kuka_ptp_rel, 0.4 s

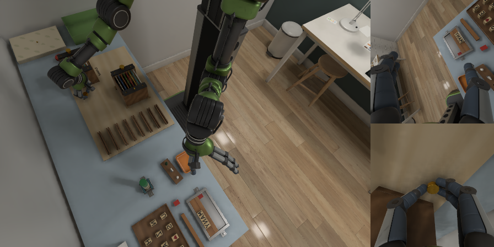R joints -10 35 34 -20 -102 -18, 594 -179 28, 11 -9 -99, 84 55 4, 16, tips 0 -18 145, 12 15 147, -12 16 147. L joints 38 0 133 0 -110 91, 336 535 319, -18 68 -71, 67 -45 -59, 126, tips 0 75 145, 12 -74 147, -12 -74 147. Torso joints 751. Base. Camera 521 545 917, -30 -30 -91, -83 55 9

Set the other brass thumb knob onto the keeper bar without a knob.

R: PTP_REL {A1 0.13, A2 -6.17, A3 16.70, A4 -0.82, A5 -7.19, A6 -4.81}
R: GRIP(1.4)
R: SET_index({index_x 0.0, index_y -1.5, index_z -0.4})
R: SET_middle({middle_x 0.0, middle_y -1.4, middle_z -0.3})
L: PTP_REL {A1 0.05, A2 -0.04, A3 0.07, A4 0.03, A5 -0.02, A6 -0.03}
